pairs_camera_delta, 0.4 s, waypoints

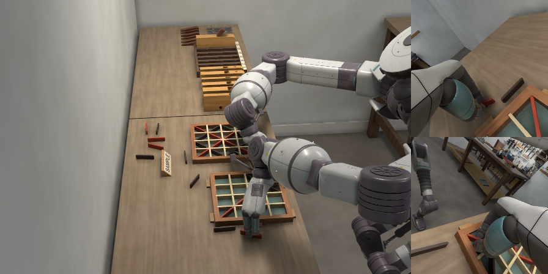R 225 138 1740, 8 86 51, 64 35 -68, 0, tips 21 46 154, 24 70 155, 9 55 84. L 140 288 1519, 0 87 49, 19 -48 85, 0, tips 22 -45 153, 25 -70 156, 9 -54 92. Base. Camera 1109, -2 -83 -55

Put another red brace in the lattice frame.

R: position x=+0 y=+2 z=+2 rotation rx=-0.1 ry=+0.1 rz=-0.1 grip=+8 thumb thumb_x=+0 thumb_y=-9 thumb_z=+0 index index_x=-1 index_y=+7 index_z=+0 middle middle_x=+0 middle_y=-1 middle_z=+3 | L: position x=+0 y=+2 z=+2 rotation rx=+0.0 ry=+0.0 rz=+0.1 thumb thumb_x=+0 thumb_y=-5 thumb_z=-2 index index_x=+1 index_y=+7 index_z=-2 middle middle_x=+0 middle_y=+1 middle_z=-3 | base forward=+0 left=+0 turn_left=+0.0
